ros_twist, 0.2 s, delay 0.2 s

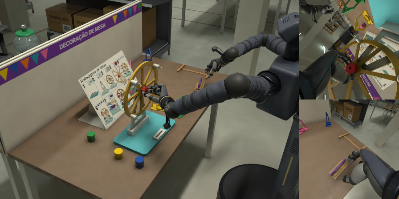R 527 -46 117, 24 40 -89, 73 -67 -10, 50, tips 15 14 124, 24 79 126, 6 79 125, -10 40 66, -21 39 60. L 478 537 257, 97 24 2, -24 96 12, 33, tips 14 -22 124, 24 -70 125, 6 -70 125, -10 -43 56, -22 -42 51. Base. Camera -457 1439 1049, 60 -59 -54, -70 -71 0

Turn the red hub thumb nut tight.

right_twist: {linear: {x: 0.000, y: 0.000, z: 0.000}, angular: {x: 0.00, y: 0.00, z: 0.00}}
right_gripper: {position: 0.050}
right_thumb: {thumb_x: 0.000, thumb_y: 0.000, thumb_z: 0.000}
right_index: {index_x: 0.000, index_y: 0.000, index_z: 0.000}
right_middle: {middle_x: 0.000, middle_y: 0.000, middle_z: 0.000}
right_ring: {ring_x: 0.000, ring_y: 0.000, ring_z: 0.000}
right_little: {little_x: 0.000, little_y: 0.000, little_z: 0.000}
left_twist: {linear: {x: -0.002, y: 0.002, z: 0.004}, angular: {x: 1.87, y: 0.47, z: 0.03}}
left_gripper: {position: 0.017}
left_thumb: {thumb_x: 0.001, thumb_y: -0.012, thumb_z: -0.003}
left_index: {index_x: 0.000, index_y: 0.000, index_z: 0.000}
left_middle: {middle_x: 0.000, middle_y: 0.000, middle_z: 0.000}
left_ring: {ring_x: 0.000, ring_y: 0.000, ring_z: 0.000}
left_little: {little_x: 0.000, little_y: 0.000, little_z: 0.000}
cmd_vel: {linear: {x: 0.000, y: 0.000}, angular: {z: 0.00}}
